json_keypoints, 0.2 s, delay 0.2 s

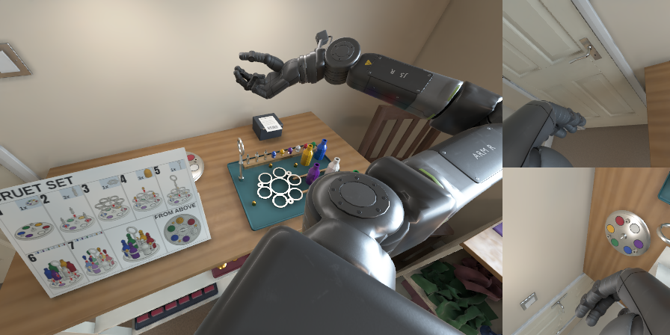R 357 -458 433, 77 55 33, 43 -7 -90, 26, tips 15 26 124, 24 68 125, 6 67 125, -10 40 66, -22 39 59. L 565 210 459, 0 0 -100, -100 0 0, 96, tips 15 12 123, 21 -106 124, 4 -106 125, -13 -107 122, -28 -104 102. Base. Head -54 46. Camera 50 -67 604, 39 -56 -73, -81 -59 2
{"right": {"points": [264.7, -524.1, 394.2, 346.6, -456.1, 454.2, 366.6, -459.3, 412.8], "thumb": [15.2, 26.3, 124.4], "index": [23.7, 67.8, 125.4], "middle": [6.0, 66.8, 125.4], "ring": [-10.0, 40.2, 65.6], "little": [-21.6, 39.2, 59.1]}, "left": {"points": [565.6, 209.7, 578.9, 507.1, 209.7, 459.1, 623.1, 209.7, 458.6], "thumb": [15.1, 12.0, 123.1], "index": [21.1, -105.6, 124.2], "middle": [4.0, -106.2, 125.3], "ring": [-12.5, -106.9, 121.5], "little": [-28.1, -104.4, 102.2]}, "base": [0.0, 0.0, 0.000], "head": [-0.943, 0.807]}

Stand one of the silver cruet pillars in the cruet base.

{"right": {"points": [225.6, -534.2, 366.0, 319.1, -537.6, 444.5, 340.7, -525.2, 406.0], "index": [23.9, 67.4, 124.7], "middle": [6.0, 67.0, 125.5], "ring": [-10.1, 40.3, 65.5], "little": [-21.3, 39.2, 59.0]}, "left": {"points": [565.4, 209.8, 579.0, 506.9, 209.7, 459.3, 622.9, 209.7, 458.7]}, "base": [0.0, 0.1, 0.000]}
